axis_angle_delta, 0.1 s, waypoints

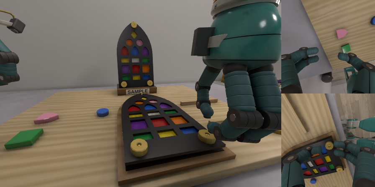R 342 -99 884, 0 0 -100, -100 6 0, 26, tips 0 -23 129, 12 21 131, -12 21 130. L 376 299 934, 0 0 -100, -14 -99 0, 44, tips 0 31 129, 12 -30 130, -12 -30 131. Base. Camera 193 5 982, 95 5 -31, 6 -100 0

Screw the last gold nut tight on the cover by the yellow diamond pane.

right position: 1.8 -5.5 0.2; rotation: 0.00 0.01 1.00 37.0; gripper: 2.6; thumb: 0.0 0.0 0.0; index: 0.0 0.0 0.0; middle: 0.0 0.0 0.0
left position: 0.0 0.0 0.0; gripper: 4.4; thumb: 0.0 0.0 0.0; index: 0.0 0.0 0.0; middle: 0.0 0.0 0.0
base: 0.0 -0.1 0.0
